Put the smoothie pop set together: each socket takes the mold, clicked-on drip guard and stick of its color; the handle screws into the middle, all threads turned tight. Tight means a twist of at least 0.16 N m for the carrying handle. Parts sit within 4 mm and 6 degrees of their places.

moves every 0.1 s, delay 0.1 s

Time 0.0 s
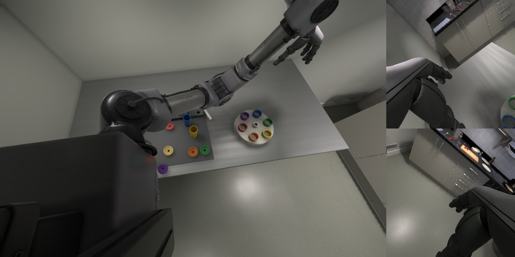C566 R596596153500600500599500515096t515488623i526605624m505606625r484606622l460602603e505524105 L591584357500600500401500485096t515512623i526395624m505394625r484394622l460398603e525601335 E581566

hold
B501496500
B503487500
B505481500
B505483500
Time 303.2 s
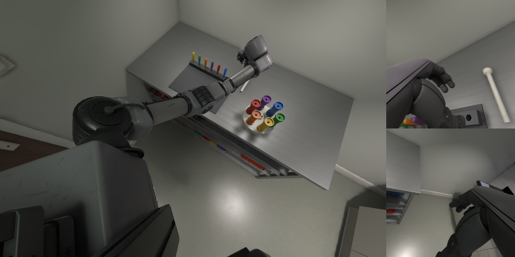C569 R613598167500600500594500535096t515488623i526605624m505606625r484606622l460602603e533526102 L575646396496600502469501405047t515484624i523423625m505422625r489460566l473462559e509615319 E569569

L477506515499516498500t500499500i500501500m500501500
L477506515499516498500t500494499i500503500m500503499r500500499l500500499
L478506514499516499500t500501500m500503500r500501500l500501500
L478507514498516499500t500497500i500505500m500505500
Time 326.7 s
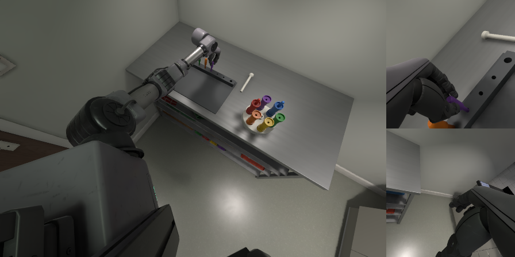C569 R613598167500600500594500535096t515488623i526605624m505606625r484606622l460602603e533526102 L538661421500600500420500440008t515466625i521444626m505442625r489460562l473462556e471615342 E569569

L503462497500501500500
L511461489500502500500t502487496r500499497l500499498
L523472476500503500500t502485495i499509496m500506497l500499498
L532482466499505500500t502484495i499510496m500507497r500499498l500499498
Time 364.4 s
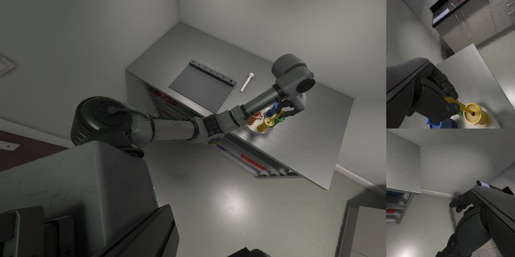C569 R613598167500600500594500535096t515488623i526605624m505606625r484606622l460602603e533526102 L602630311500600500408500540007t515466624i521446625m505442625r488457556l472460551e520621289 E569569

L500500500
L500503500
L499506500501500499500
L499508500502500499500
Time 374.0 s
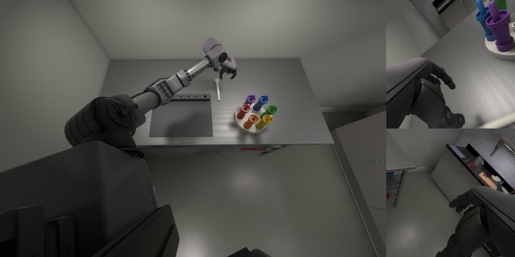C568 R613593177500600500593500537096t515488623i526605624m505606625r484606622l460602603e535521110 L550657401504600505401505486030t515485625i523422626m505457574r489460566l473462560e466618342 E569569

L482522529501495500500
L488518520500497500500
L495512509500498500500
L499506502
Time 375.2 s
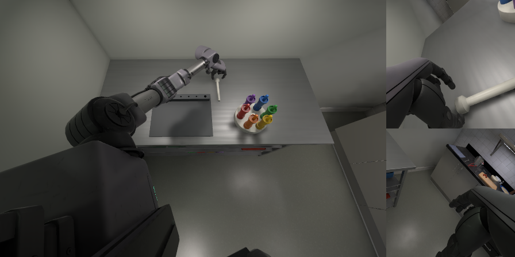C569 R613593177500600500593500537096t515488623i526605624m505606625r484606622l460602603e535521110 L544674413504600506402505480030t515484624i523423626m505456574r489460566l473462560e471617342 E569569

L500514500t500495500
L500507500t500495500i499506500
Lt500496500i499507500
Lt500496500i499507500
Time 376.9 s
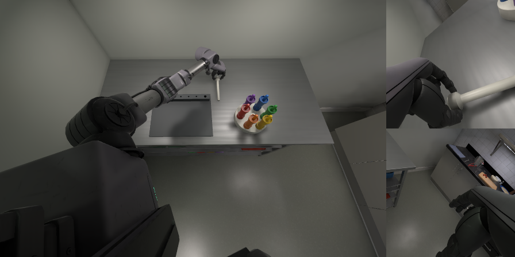C568 R613593177500600500593500537096t515488623i526605624m505606625r484606622l460602603e535521110 L544672413504600506402505480017t514477624i522435625m505456571r489460563l473462557e470616343 E569569

L500453500
L500450500
L500452500
L500458500
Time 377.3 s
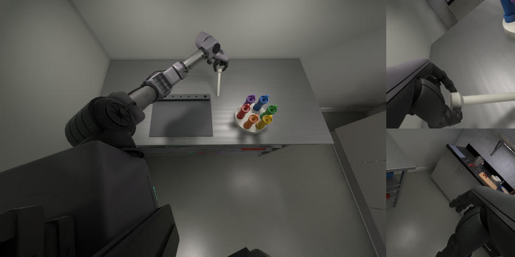C568 R613593177500600500593500537096t515488623i526605624m505606625r484606622l460602603e535521110 L544650413504600507402505480017t514477624i522435625m505456571r489460563l473462557e463611348 E569569

L500466500
L500475500
L500485501
L500493500
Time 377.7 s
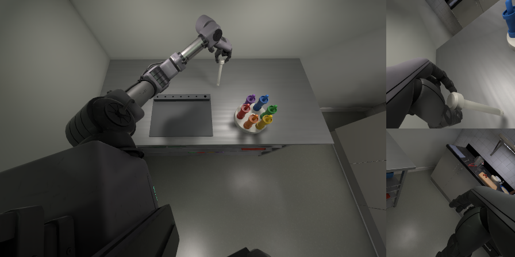C568 R613593177500600500593500537096t515488623i526605624m505606625r484606622l460602603e535521110 L544637413504600507402505481017t514477624i522435625m505456571r489460563l473462557e463608350 E569569

hold
hold
hold
L501491499t502493499i499507499m500500499r500500499
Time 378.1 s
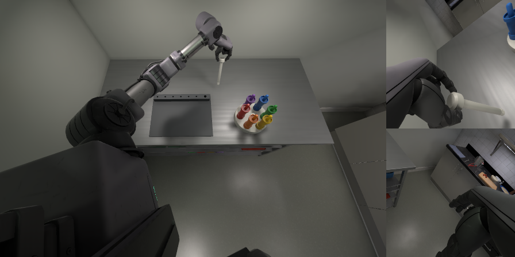C569 R613593177500600500593500537096t515488623i526605624m505606625r484606622l460602603e535521110 L544636413504600506402505481017t514477624i522435625m505456571r489460563l473462557e463607351 E569569

L503480496501502499500t502489498i499511497m500500497r500500497l500499498
L507470489502504499500t502488498i499512497
L512464480502505499500t502487497m500500497r500500497l500500498
L517463473503506499500m500500497r500499497l500500498
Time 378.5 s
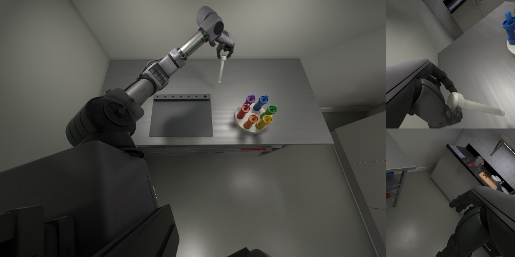C568 R613593177500600500593500537096t515488623i526605624m505606625r484606622l460602603e535521110 L546626409505600508401507484015t515477624i522436626m505456569r489460561l473461555e463605352 E569569

L521466468503507499500m500500497l500499498
L523469464503507500500t502488498i499512496m500500497r500499497l500499498
L523471463503507499500
L525473461503508499500m500499498r500499498l500499498
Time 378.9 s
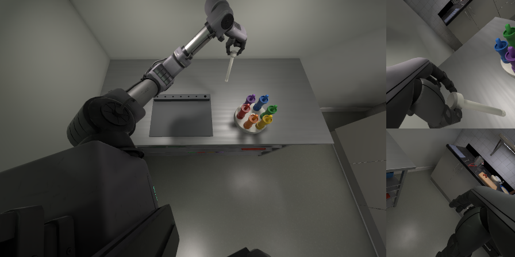C569 R613593177500600500593500537096t515488623i526605624m505606625r484606622l460602603e535520110 L555611395508599513400508495015t515476624i522436626m505456565r488458557l472461553e472607349 E569569

L525476461503508499500
L526479460504508499500
L525481459504509499500
L526484458504509499500
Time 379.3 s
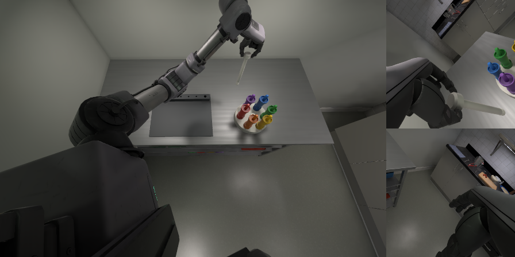C568 R613593177500600500593500537096t515488623i526605624m505606625r484606622l460602603e535520110 L566601378511598517401510507016t514477624i522436626m505455564r488458556l472460551e488610341 E569569

L528486457504509499500
L528491456504508499500
L528494455504508499500
L527504457503508499500
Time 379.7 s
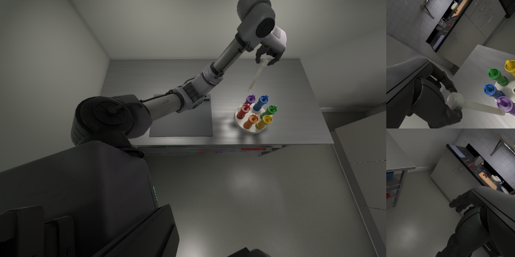C568 R613593177500600500593500537096t515488623i526605624m505606625r484606622l460602603e535520110 L578596359515596522403511521016t514477624i522436626m505455564r488458556l472460551e506612325 E569569

L526514459503508499500
L520528467503507499500
L516540475503507499500
L510546484503506499500
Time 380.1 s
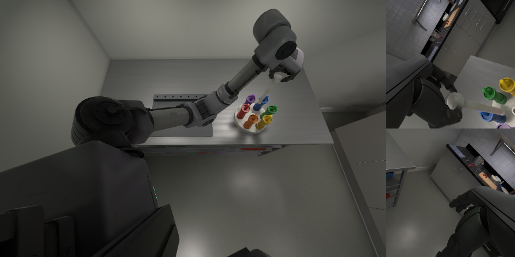C568 R613593177500600500593500537096t515488623i526605624m505606625r484606622l460602603e535520110 L589604344520595525406511532016t514477624i522436626m505455564r488458556l472460551e511618309 E569569

L505545491503505499500
L501536496502504500500
L501524499
L501510500
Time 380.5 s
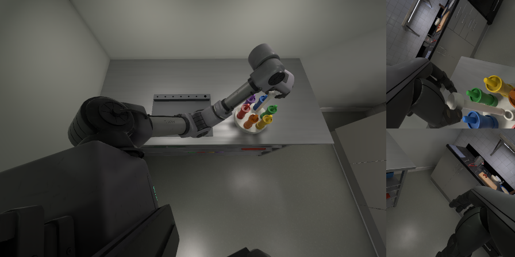C569 R613593177500600500593500537096t515488623i526605624m505606625r484606622l460602603e535520110 L591621340522594526408510539016t514477624i522436626m505455564r488458556l472460551e505626304 E569569

hold
hold
L500500500
L500502500501500499500
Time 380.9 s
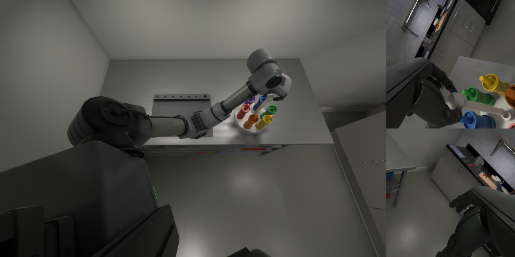C568 R613593177500600500593500537096t515488623i526605624m505606625r484606622l460602603e535521110 L591623340522594526408510539016t514477624i522436626m505455564r488458556l472460551e505626304 E569569

L500505500
L499506500502500499500
L499506500
L500505499501500499500
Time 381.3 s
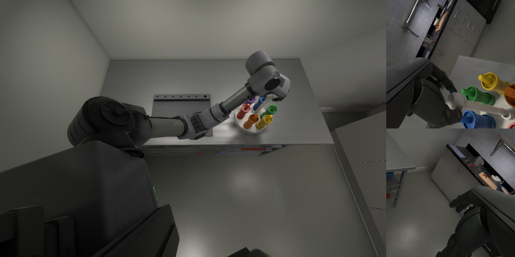C568 R613593177500600500593500537096t515488623i526605624m505606625r484606622l460602603e535521110 L591625340523593528409511539016t514477624i522436626m505455564r488458556l472460551e504628303 E569569

L500505500501500499500
L500506500
L500506500501500500500
L500506500
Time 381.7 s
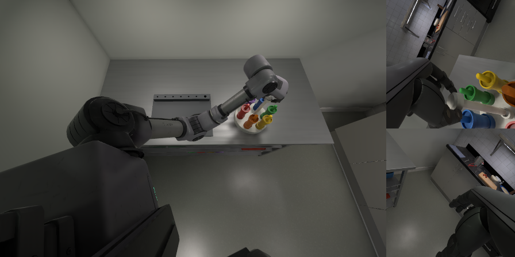C569 R613593177500600500593500537096t515488623i526605624m505606625r484606622l460602603e535521110 L591627340524593529409511539016t514477624i522436626m505455564r488458556l472460551e502629302 E569569

L500506500
L500506500
L500505500
L500505500
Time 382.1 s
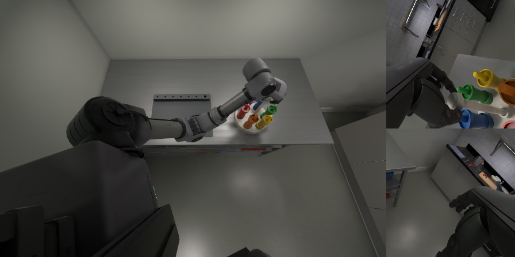C568 R613593177500600500593500537096t515488623i526605624m505606625r484606622l460602603e535521110 L591630340524592530409511539016t514477624i522436626m505455564r488458556l472460551e501630301 E569569

L500506500
L500506500
L500506500
L500500500
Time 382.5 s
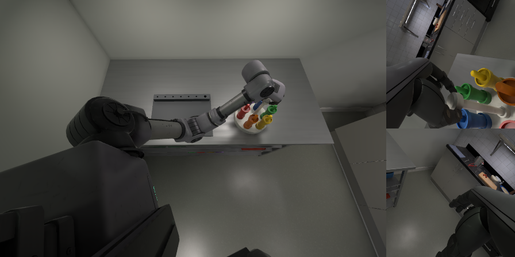C568 R613592177500600500593500537096t515488623i526605624m505606625r484606622l460602603e535521110 L591631340524592530409511539016t514477624i522436625m505455564r488458556l472460551e501630301 E569569

Lt504487497i499511497m500500499r500499500
L500500500
hold
hold
hold
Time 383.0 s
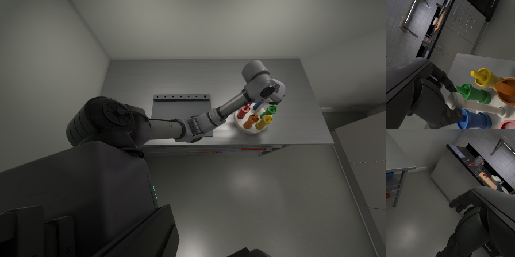C568 R613593177500600500593500537096t515488623i526605624m505606625r484606622l460602603e535521110 L591631340524592530409511539016t515476624i522436626m505455563r488457556l472460551e501630301 E569569

L500500501496508504500t503486497i499513496
L501500502492517508500t503485496i499514495
L501500502491524510500
L500500501492528510500t502488498i499511497
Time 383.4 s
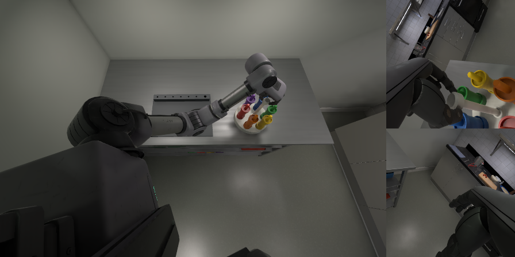C568 R613593177500600500593500537096t515488623i526605624m505606625r484606622l460602603e535521110 L591631340521596520416507553016t516476624i522436626m505455563r488457556l472460551e502627307 E569569

L500500502493529511500t501496499i500504499
L501500502493527512500t500501500i500499500
L501500501494517513500
L501499501496506512500t500501500i500499500
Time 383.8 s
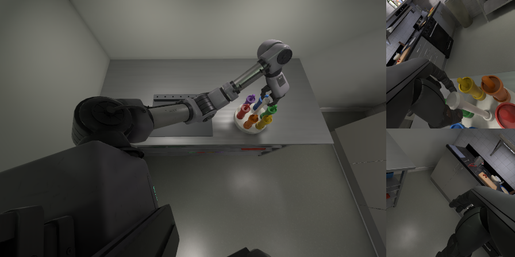C568 R613593177500600500593500537096t515488623i526605624m505606625r484606622l460602603e535521110 L591631340506600502444502583018t516477624i522433626m505455563r488457556l472460551e514608318 E569569

L500500500498501507500t500501500
Lt500503500i500498500
Lt500505500i501493499m500501503r500501503l500501502
Lt500503500i501493499m500501507r500503506l500502505
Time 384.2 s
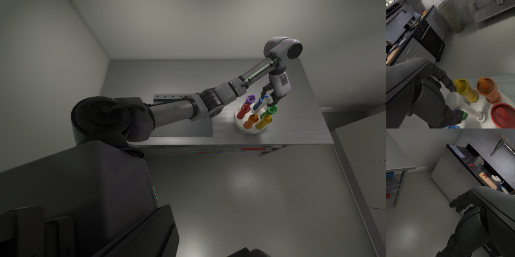C568 R613593177500600500593500537096t515488623i526605624m505606625r484606622l460602603e535521110 L590631340500600500444500583022t515480624i522431626m505456563r488457556l472460551e517604318 E569569

Li500496500m500502507r500503506
Lt500502501i500495502m500501508l500501503
Lt499511502i501487503m500501521r500500502
Lt500522501i502478501m500476546r500500502l500501502
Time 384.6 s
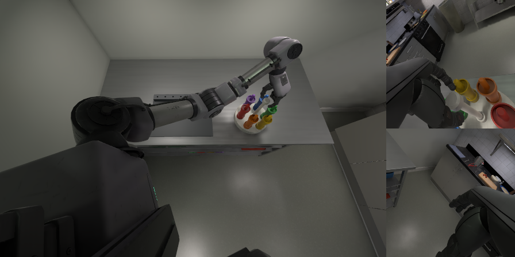C568 R613593177500600500593500537096t515488623i526605624m505606625r484606622l460602603e535521110 L591631340500600500444500583027t515483625i523423627m505458572r489460562l473462556e517604318 E569569

Lt500526498i502478498m500453548r500500503l500500502
Lt500520497i502482496m500443532r500500503l500500503
Lm500459516r500500502
Lt500504499m500473502
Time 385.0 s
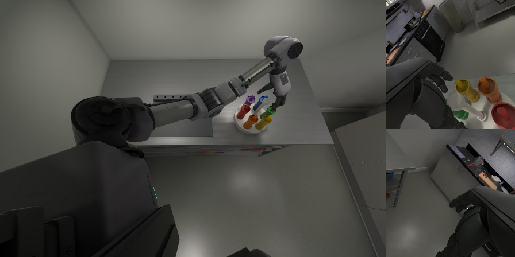C568 R613593177500600500593500537096t515488623i526605624m505606625r484606622l460602603e535521110 L591631340500600500444500583091t515510624i526397625m505410625r489460565l473462559e517604318 E569569

hold
L501499500500499500500t500499500i500505501m500501499
L500500500500492500500t500496501i499508501m500510499
L500500500500483500500t500492501i499511501m500512500
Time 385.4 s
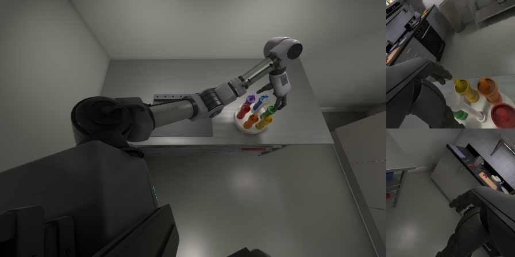C568 R613592177500600500593500537096t515488623i526605624m505606625r484606622l460602603e535521110 L591631340500600500440500580095t515511623i525400625m505401625r489460566l473462559e516606318 E569569

L499501500500470500500t500490501i499510500m500510500
L500500501500457500500t500489500i499510500m500510500
L500500500500450500500t500490500i499510500m500510500
L500499499500449500500t500490500i499511500m500511500
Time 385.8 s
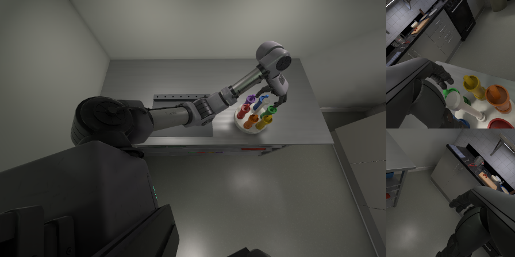C568 R613593177500600500593500537096t515488623i526605624m505606625r484606622l460602603e535520110 L591631340500600500406500534069t515498624i524413625m505414625r489460566l473462559e509619312 E569569

L500500499500449500500t500489500i499511500m500511500
L500500500500448500500t500488500i499510500m500505500
L500500500500448500500t500489500i500505500m500505500
L500500500501449501500t500499500i500501500m500502500
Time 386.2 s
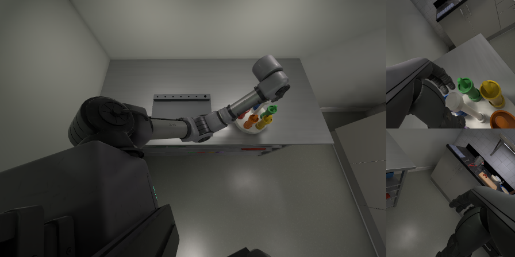C569 R613593177500600500593500537096t515488623i526605624m505606625r484606622l460602603e535520110 L590631340501600499409500458045t515484624i523425626m505423625r489460566l473462559e510625296 E569569

L501501500501449501500t500496499i500504499m500506499r500500499l500500499
L501500499501449501500t500499500i500503500m500502500r500500501l500501500
L501500499500448501500t500496500i500505500m500504500r500500501
L501500500500449501500t500496500i500504500m500504500r500500501l500500501
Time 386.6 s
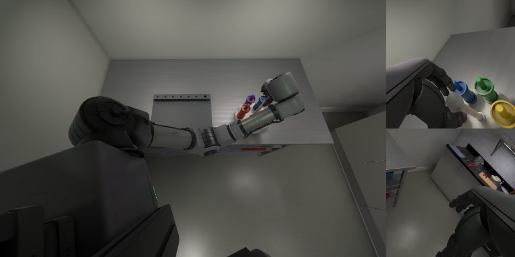C569 R613593177500600500593500537096t515488623i526605624m505606625r484606622l460602603e535520110 L590631340501600499455500411039t515482624i523428625m505427625r489460566l473463559e515622286 E569569

L500500500501448501500t500496500i500505500
L500499500501449501500t500496500i500505500m500504500
L500499500500457501500t500496500i500504500m500504500
L500499500500469501500t500496500i500505500m500504500
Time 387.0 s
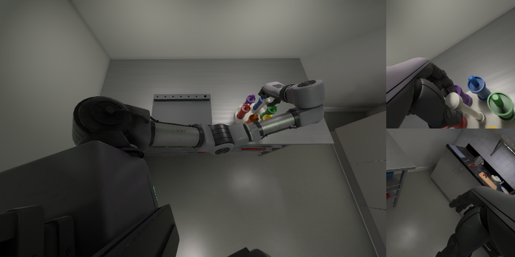C569 R613592177500600500593500537096t515488623i526605624m505606625r484606622l460602603e535521110 L590631341501600500535500406029t515477624i522434625m505433625r489460567l473462560e527607287 E569569

L499500500500483500500t500501500i500501500m500504500
L499500500500494500500t500499500m500500501
Lt501493499i500503499m500502499r500500499l500500499
Lt501487497i500506498m500503498r500500497l500500497
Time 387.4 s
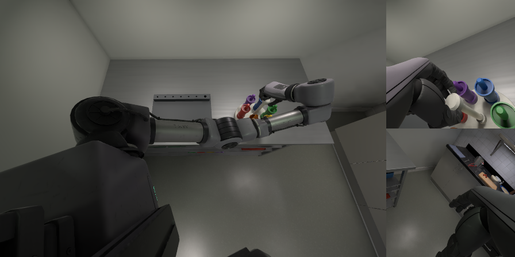C568 R613593177500600500593500537096t515488623i526605624m505606625r484606622l460602603e535521110 L590631341500600500549500413027t515477624i522435625m505435625r489460566l473462560e529602288 E569569

Lt502485497i499507498m500506497
Lr500500497l500500497
L500500500500504500500t501486497i499508498m500506498r500500497l500500498
L501500500500511500500r500500497l500500498
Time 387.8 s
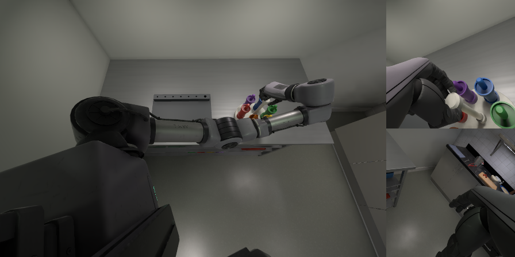C569 R613592177500600500593500537096t515488623i526605624m505606625r484606622l460602603e535521110 L590631341500600500547500412025t515475624i522435625m505435625r489460563l473462556e529603288 E569569

L501500500500523500500r500500497l500500498
L501501499499538500500r500500497l500500498
L500501499499548500500
L500501499500551500500r500499497l500499498
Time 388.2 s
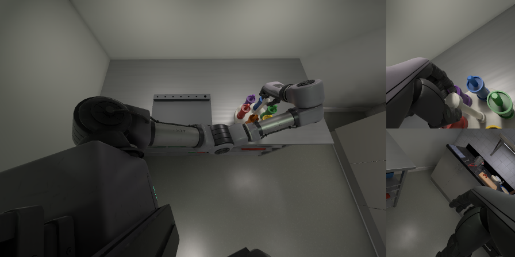C568 R613593177500600500593500537096t515488623i526605624m505606625r484606622l460602603e535520110 L591631340500600499498499400025t515475624i522435625m505435625r489460559l473462554e522614284 E569569

L500501499501552500500
L500501499500552500500
L500501500500552500500r500499499l500499499
L500501500500552500500
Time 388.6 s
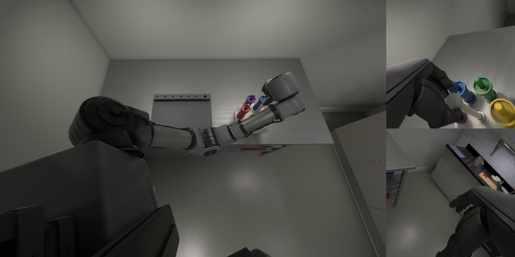C568 R613593177500600500593500537096t515488623i526605624m505606625r484606622l460602603e535521110 L591631340500600500429500430025t515475624i522435625m505435625r488459557l473461552e513623288 E569569

L500501499500552500500
L500501500500552500500r500499499l500499499
L499501500499553500500
L499501500499551501500
